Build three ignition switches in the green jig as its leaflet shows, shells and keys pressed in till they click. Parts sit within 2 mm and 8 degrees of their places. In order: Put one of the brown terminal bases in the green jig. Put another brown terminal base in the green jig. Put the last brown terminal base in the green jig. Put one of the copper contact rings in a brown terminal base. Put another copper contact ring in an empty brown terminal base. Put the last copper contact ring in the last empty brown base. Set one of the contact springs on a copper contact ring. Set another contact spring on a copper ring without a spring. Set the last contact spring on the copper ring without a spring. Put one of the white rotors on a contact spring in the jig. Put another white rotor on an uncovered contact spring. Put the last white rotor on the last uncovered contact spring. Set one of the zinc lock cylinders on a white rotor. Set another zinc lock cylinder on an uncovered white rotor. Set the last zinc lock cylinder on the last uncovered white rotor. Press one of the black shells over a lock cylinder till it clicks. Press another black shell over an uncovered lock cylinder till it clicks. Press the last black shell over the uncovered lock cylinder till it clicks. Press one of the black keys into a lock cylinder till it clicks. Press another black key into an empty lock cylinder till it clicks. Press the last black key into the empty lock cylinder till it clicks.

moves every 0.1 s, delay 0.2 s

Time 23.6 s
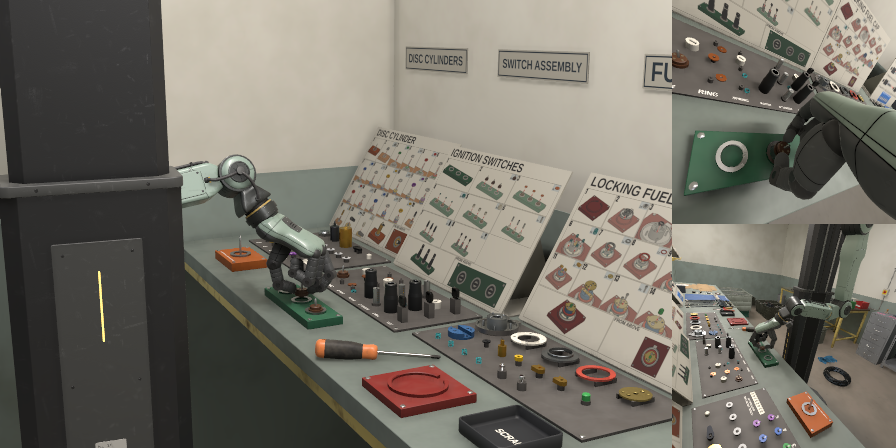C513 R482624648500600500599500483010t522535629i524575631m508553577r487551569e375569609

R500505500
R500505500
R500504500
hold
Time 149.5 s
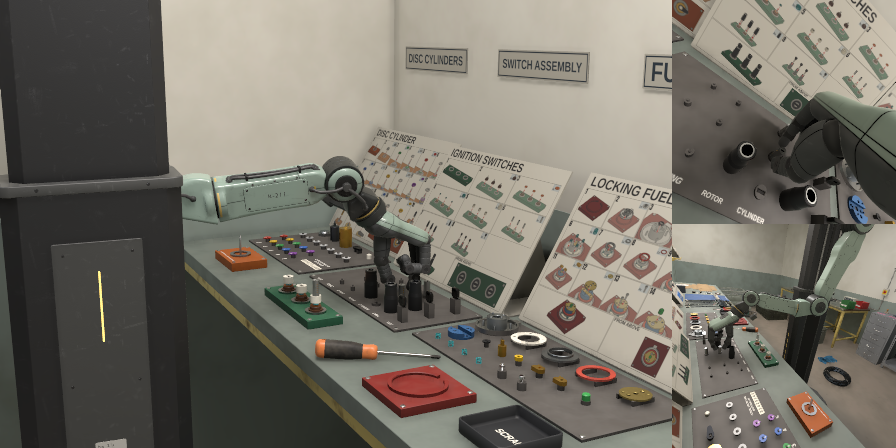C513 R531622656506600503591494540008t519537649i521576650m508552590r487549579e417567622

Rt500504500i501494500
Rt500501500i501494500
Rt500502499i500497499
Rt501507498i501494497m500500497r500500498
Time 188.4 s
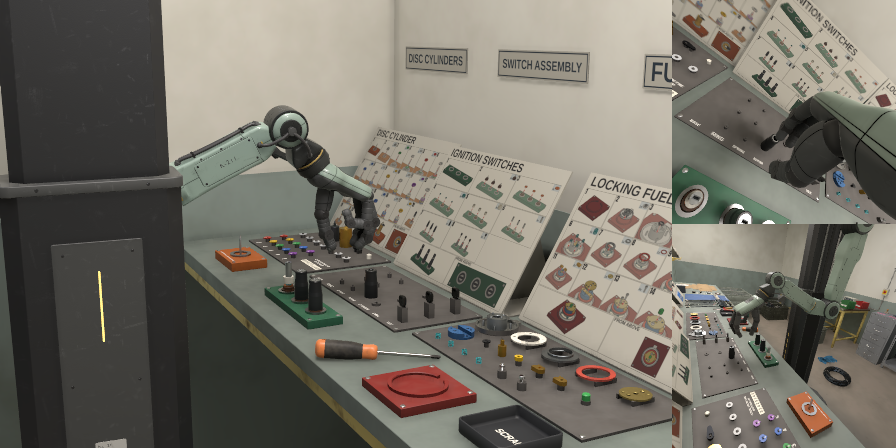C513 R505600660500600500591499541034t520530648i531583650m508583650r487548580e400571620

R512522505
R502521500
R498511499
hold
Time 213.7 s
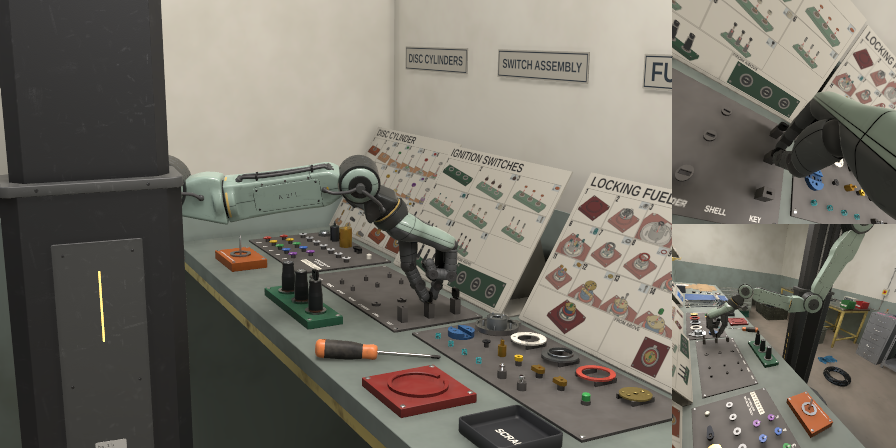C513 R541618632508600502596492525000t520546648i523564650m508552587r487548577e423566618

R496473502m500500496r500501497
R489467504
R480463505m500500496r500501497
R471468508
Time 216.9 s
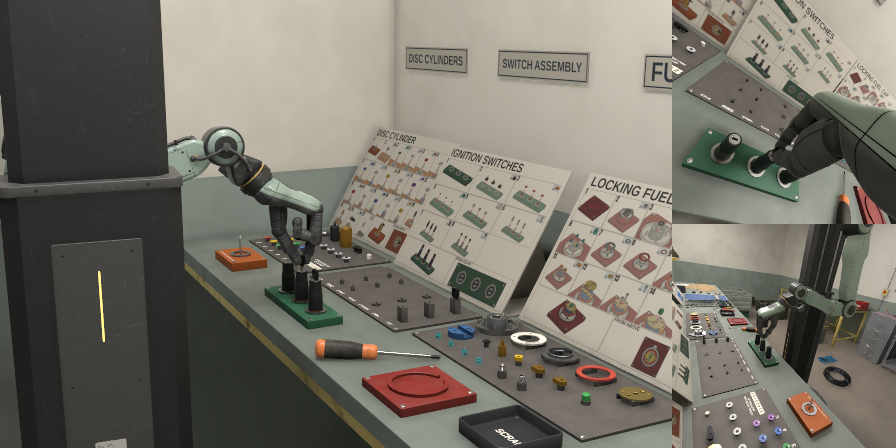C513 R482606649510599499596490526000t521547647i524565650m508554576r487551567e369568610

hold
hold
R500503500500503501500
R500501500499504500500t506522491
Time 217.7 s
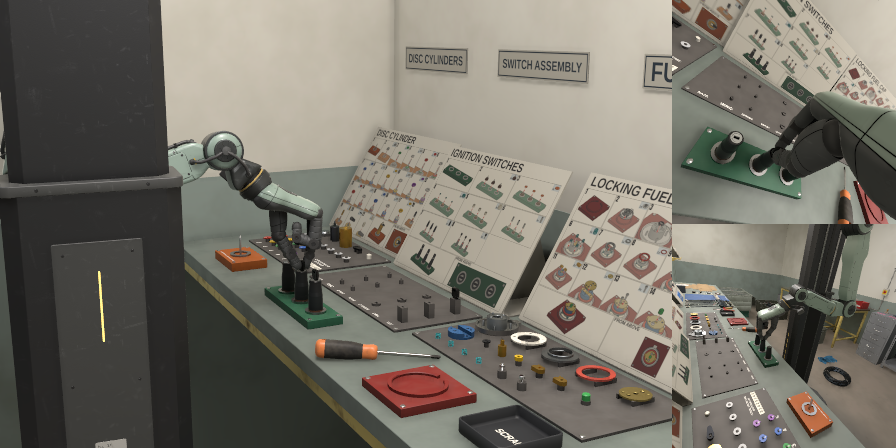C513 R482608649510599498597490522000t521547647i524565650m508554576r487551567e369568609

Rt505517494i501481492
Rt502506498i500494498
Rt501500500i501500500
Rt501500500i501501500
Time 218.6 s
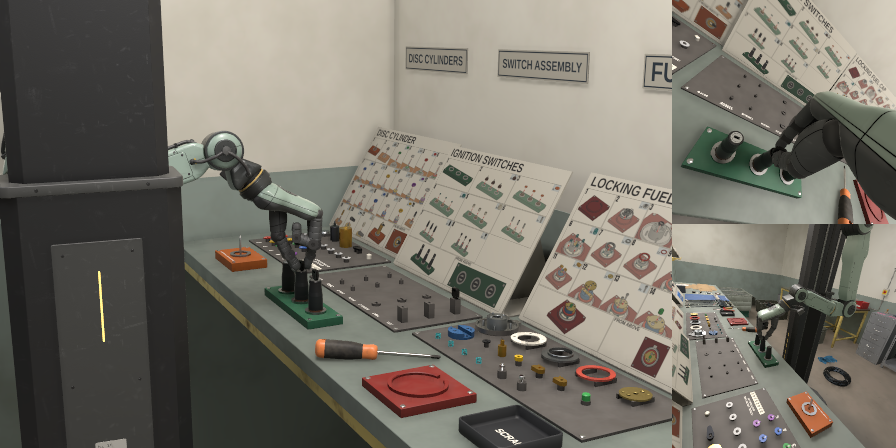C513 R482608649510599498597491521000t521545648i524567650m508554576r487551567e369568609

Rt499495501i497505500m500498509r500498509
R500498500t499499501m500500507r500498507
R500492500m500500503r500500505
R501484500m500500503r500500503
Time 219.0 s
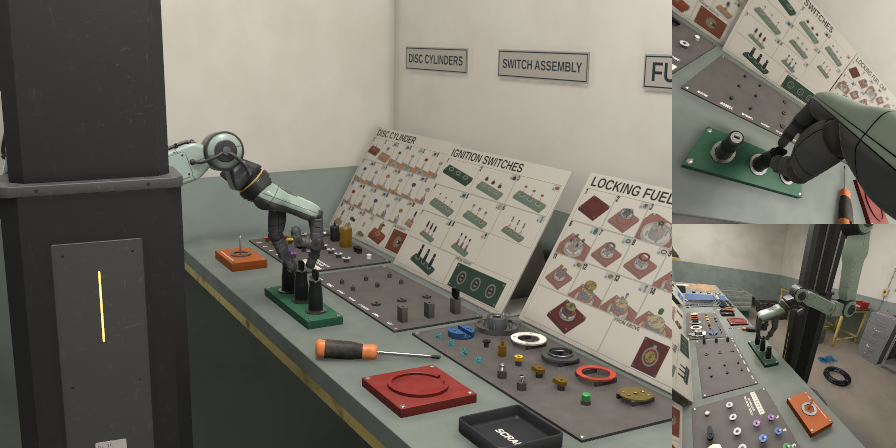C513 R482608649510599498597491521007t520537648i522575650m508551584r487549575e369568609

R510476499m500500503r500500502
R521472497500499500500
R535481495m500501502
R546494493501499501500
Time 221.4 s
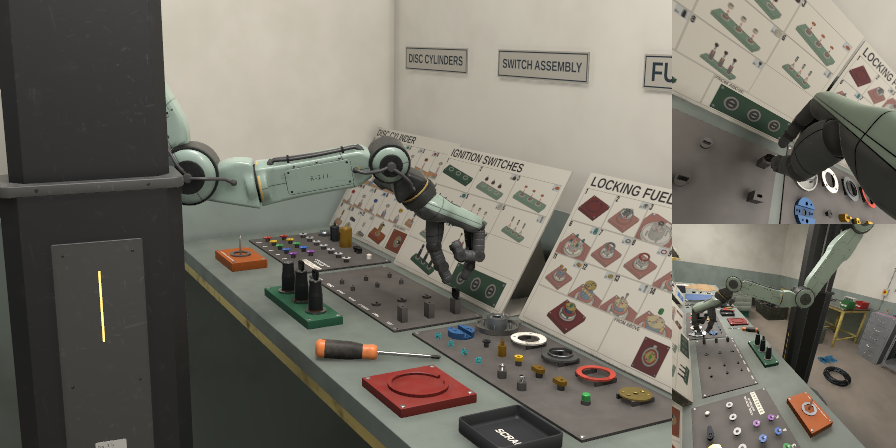C513 R554611638507600501597492525006t520538649i521575650m508552590r487548579e436560620

R500509500
R500505500
R500502500
hold
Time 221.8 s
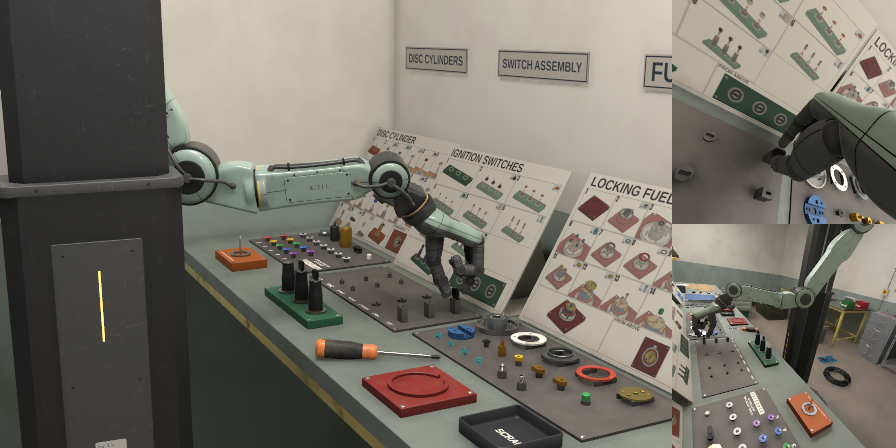C513 R554618638507600501597493525006t520538649i521575650m508552590r487548579e436561620

hold
Rt500503500i500498500
Rt500506500i501494500
hold
Rt500505500i501494500
Rt500505500i501494500
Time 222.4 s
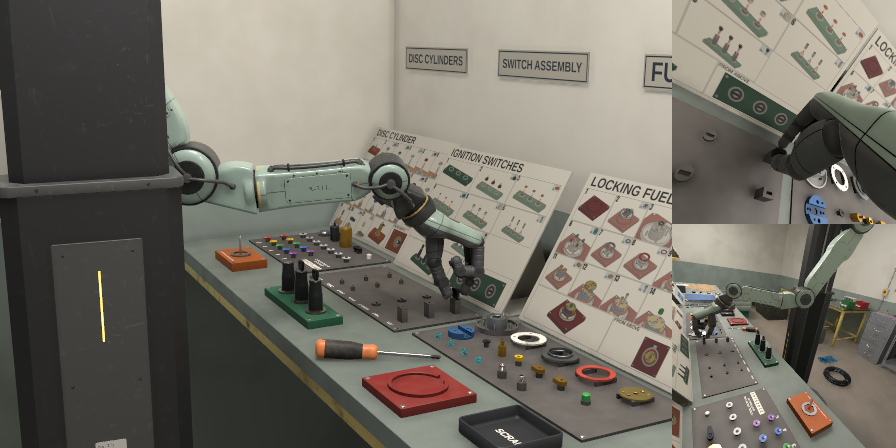C513 R554618638508600501597492525004t520540649i521574650m508552590r487548579e436561620

Rt500505500i501494500
Rt500504498i500495498
Rt501513495i502487495m500500497r500501498
Rt503523491i504478490m500499496r500500496
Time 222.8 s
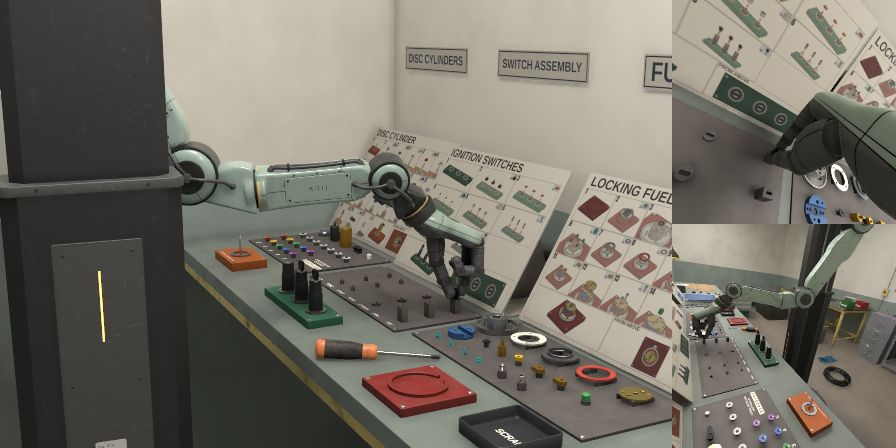C513 R554618638508600501597492525000t520545650i522567651m508552590r487548579e436561620

Rt503525490i505476489
R500499500t503525490i503475489m500500496r500500497
R500494501m500500496r500500497
R499487500t505525490i505477490m500500496r500500497
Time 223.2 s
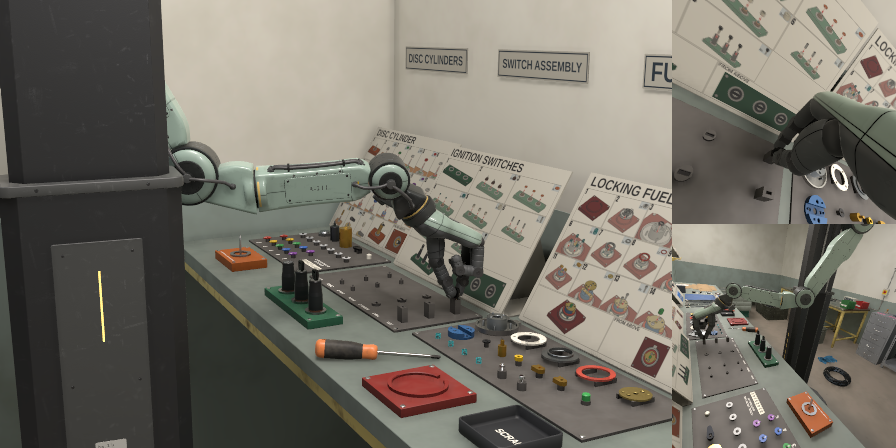C513 R554618638508600501597492525000t520547648i526564650m508552586r487548576e436561620

R498480500i505476489m500500496r500500497
R495474501m500500496r500501497
R487468505
R477466508t506525490m500501497r500501497
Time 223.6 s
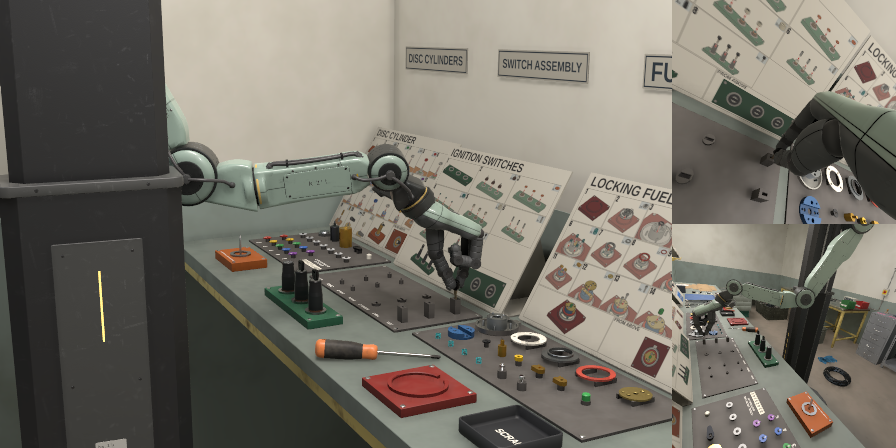C513 R554613638508600501597492525000t518547648i522565650m508552581r487549572e436561620

R468471511
R463478514
R459485515m500501498r500502499
R457490515
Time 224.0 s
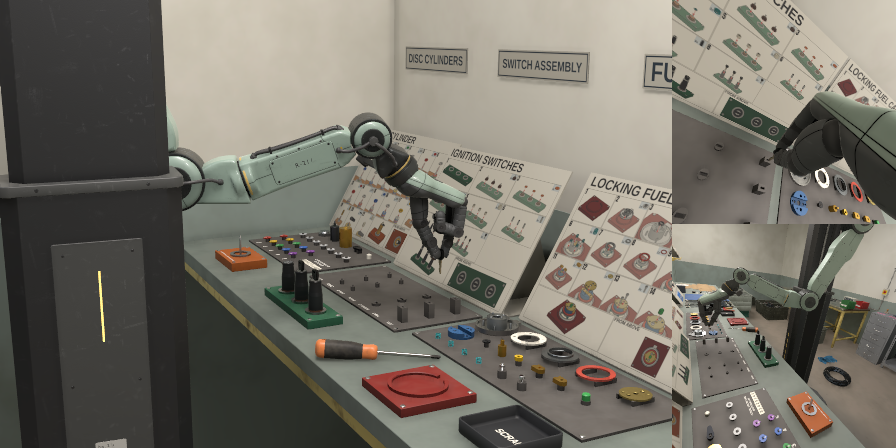C513 R547600640508600501597491525000t518547648i522565650m508553578r487550569e428564621

R457494515
R456496516
R455498516
R455500516
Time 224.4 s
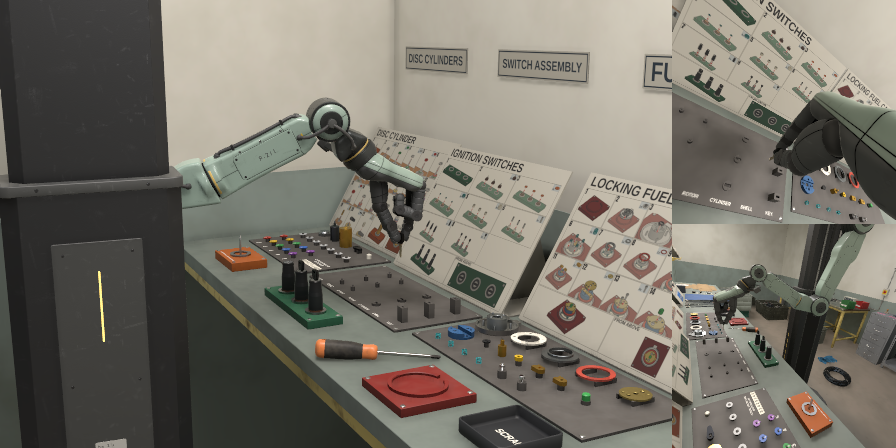C513 R526594647509600501597491525000t518547648i522565650m508554576r487552568e414568621

R456501515
R456501515
R456501516
R456502516
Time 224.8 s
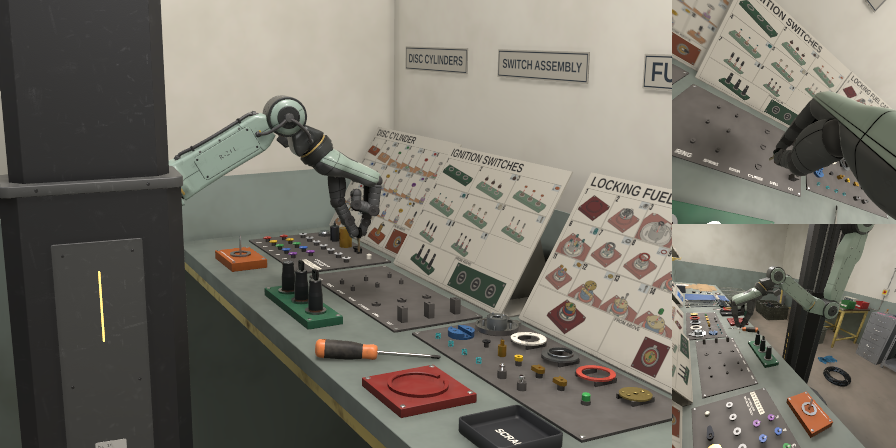C513 R507593654509600501597491525000t518547648i522565650m508554575r487552568e397571619

R456502515t507525490i504477490r500500499
R457502515
R464504513
R473505509
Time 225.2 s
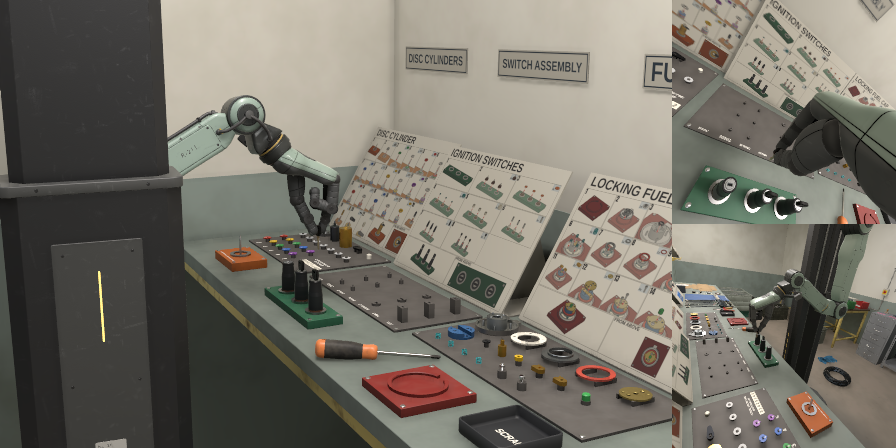C513 R490593660508600501597492525000t518547648i522565650m508554575r487552568e383571613

R486503505i502476489
R496502502
hold
hold
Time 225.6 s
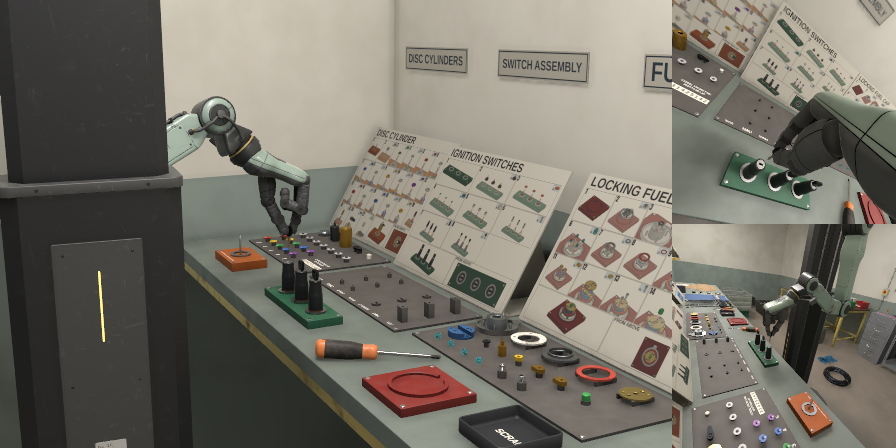C513 R475594665508600501597492525000t519547648i524565650m508554575r487552567e376569607

R499509500502502500500
R498518500504504500500
R499515500503503500500
R500508500t508525490i505477490
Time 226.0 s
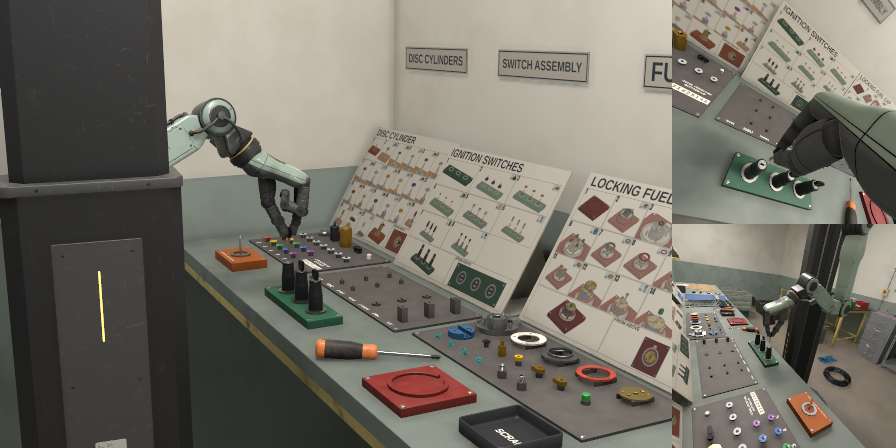C513 R475596665508600502597492523000t519547648i522565650m508554575r487552567e375569606

R500507500
R500508500
R500509500
R500510500
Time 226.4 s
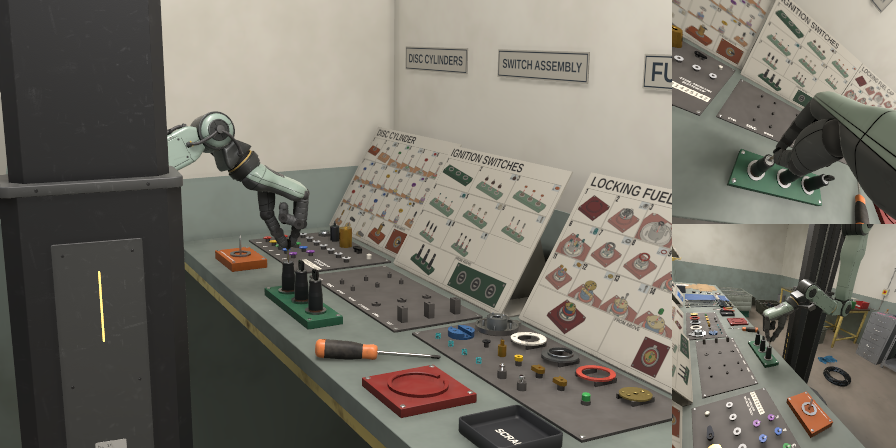C513 R475601665508600505597491521000t519547648i522565650m508554575r487552567e373569605

R500510499
R500511500
R500511500
R499513500
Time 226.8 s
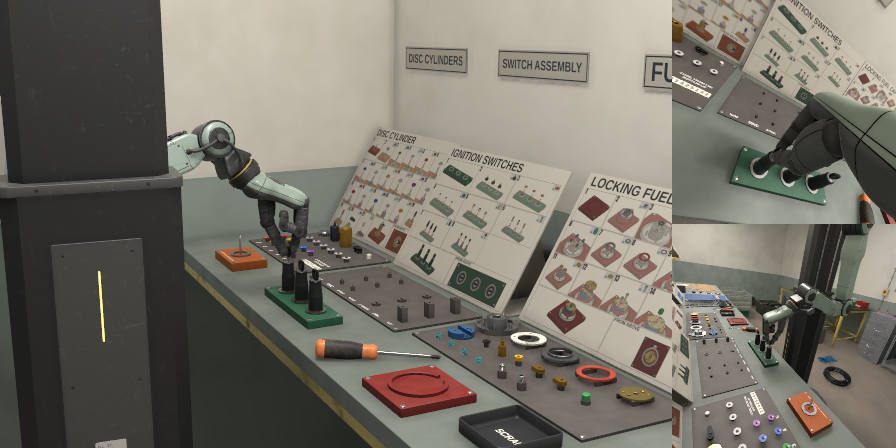C513 R475605665508600505597491521000t519547648i522565650m508554575r487552567e372568605

R499509500
hold
hold
hold
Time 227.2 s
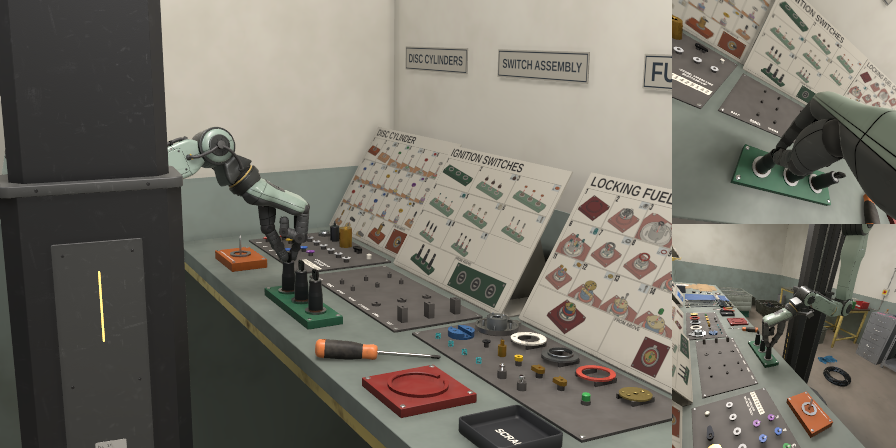C513 R475608665508600505597491521000t519547648i522565650m508554575r487552567e371568604

R500503500
R500501499
hold
R500501500
hold
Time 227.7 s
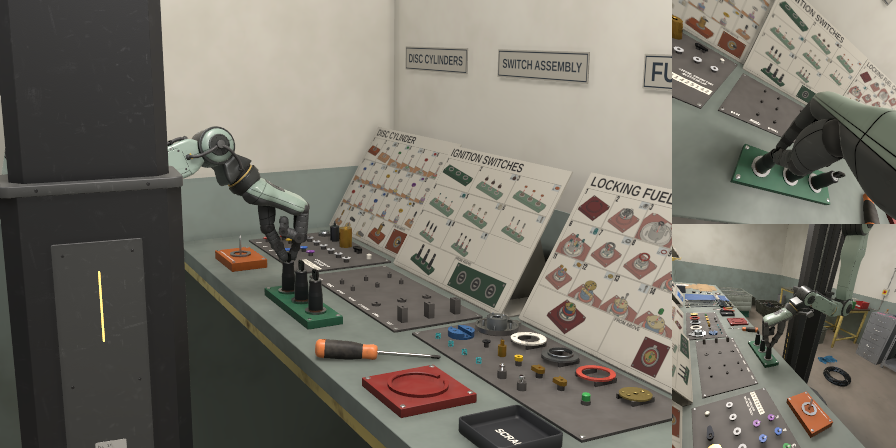C513 R475608665508600505597491521000t519547648i522565650m508554575r487552567e371568604

hold
Rt506519493i503482493
Rt502506498i501494498
Rt500499500i500501500
hold
Rt500499500
Ri500501500
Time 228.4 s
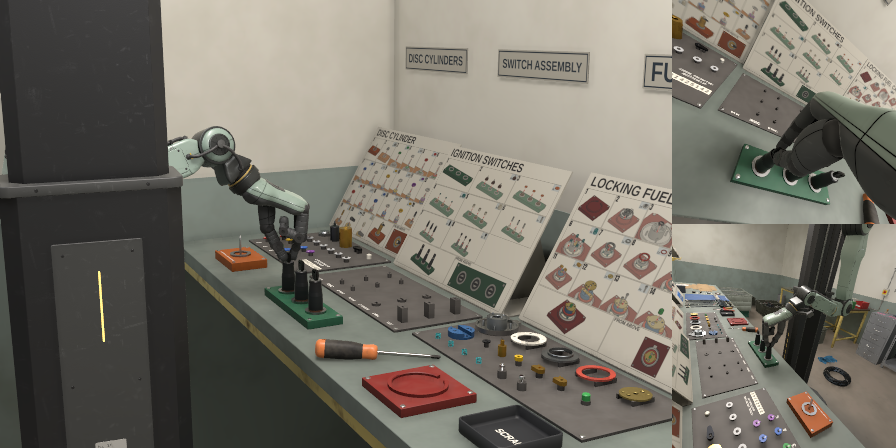C513 R475608665508600505597491521000t519545649i522567651m508554575r487552567e371568604

Rt501497500i500503500
Rt501493500i499507499m500498503r500499504
Rt501489500i499510499m500499505r500498506
Rt500491500i498509500m500499510r500499507
Rr500499507
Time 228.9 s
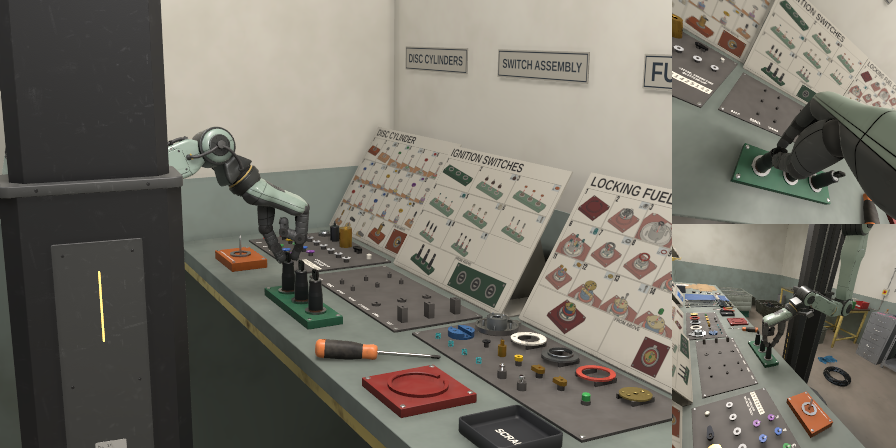C513 R475608665508600505597492521000t519542649i522570650m508553576r487551568e371568604

Rm500500504r500499506
R500499500m500500503r500499505
R500492500
R500483500m499500503
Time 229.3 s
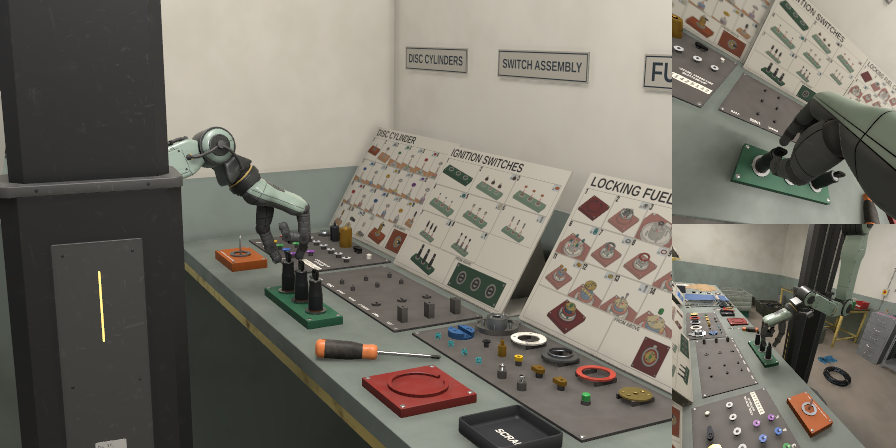C513 R475608665508600505597491521013t519534649i520579650m508552585r487549577e371568604

R501472499m499500503
R503464497
R507462492
R512465488
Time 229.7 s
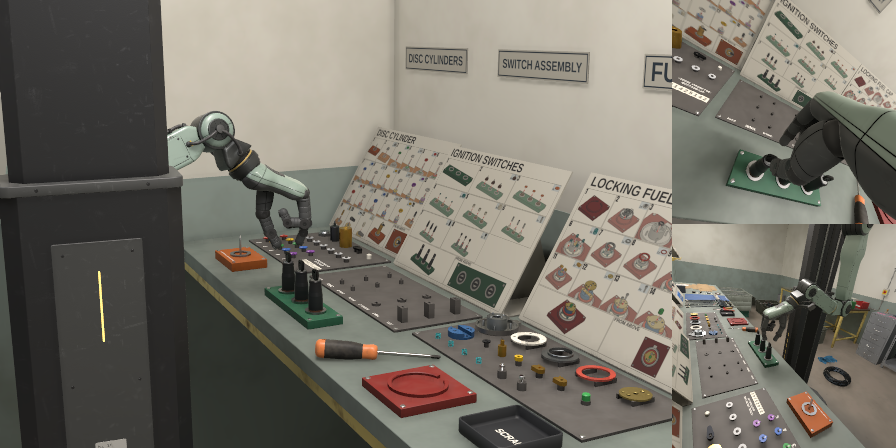C513 R475598665508600505597491521013t519533649i520579650m508552589r487549580e373569605

R519476480498501500500m500501500
R524488474
R522499475498500500500
R518505480498500500500
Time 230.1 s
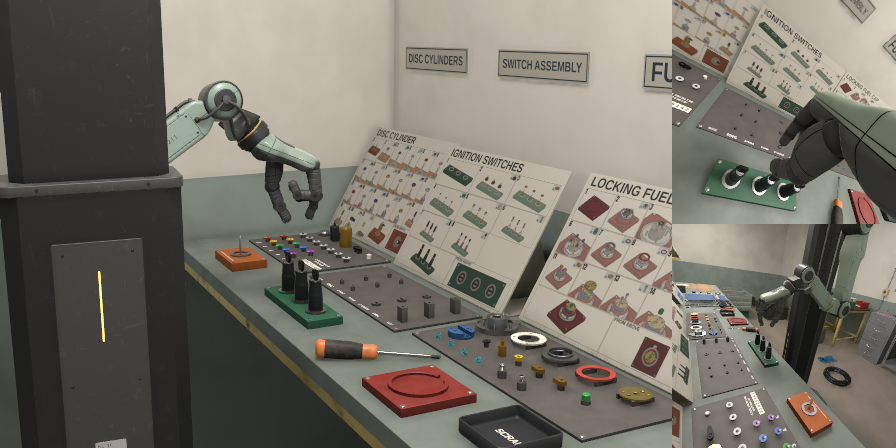C513 R482586657508600504598491520013t519533649i520579650m508552589r487549580e378570611

R510504489
hold
hold
hold
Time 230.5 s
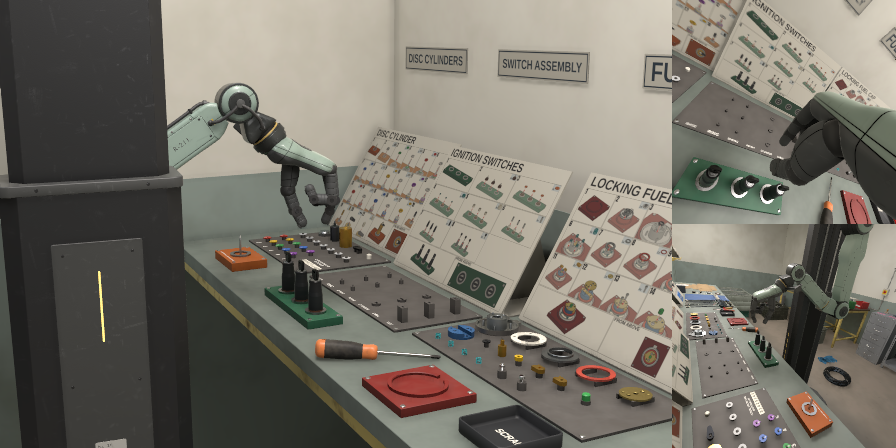C513 R488587650508600502598492520013t519533649i520579650m508553589r487549580e382571614

R500500500
hold
hold
hold
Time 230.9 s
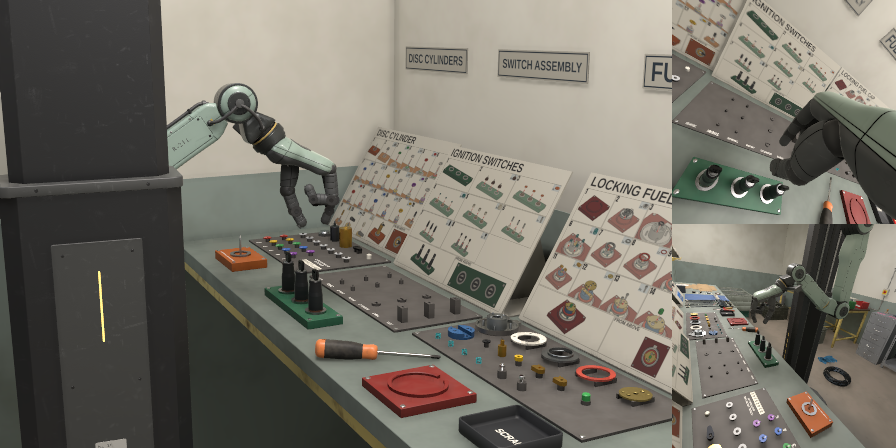C513 R488587650508600502598492520013t519533649i520579650m508553589r487549580e382571614

hold
hold
hold
hold
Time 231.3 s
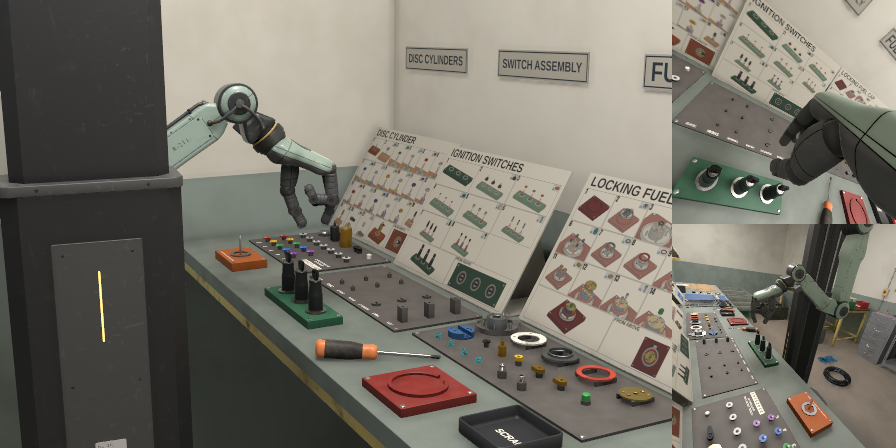C513 R488587650508600502598492520013t519533649i520579650m508553589r487549580e382571614

hold
hold
hold
hold
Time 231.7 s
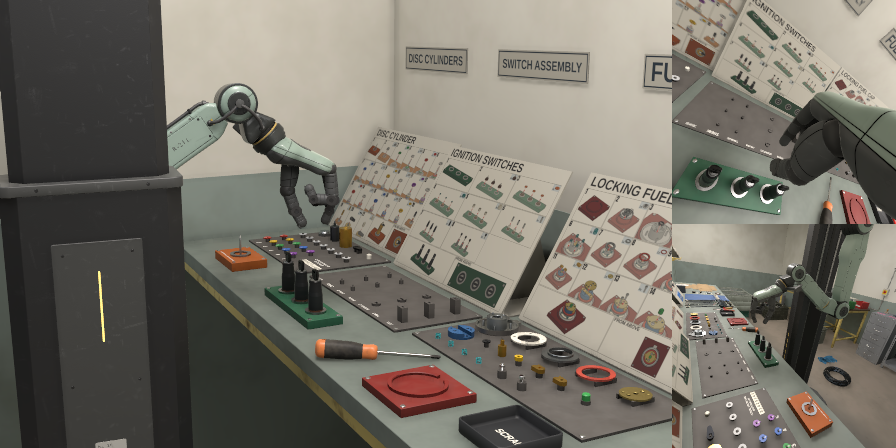C513 R488587650508600502598492520013t519533649i520579650m508553589r487549580e382571614

done
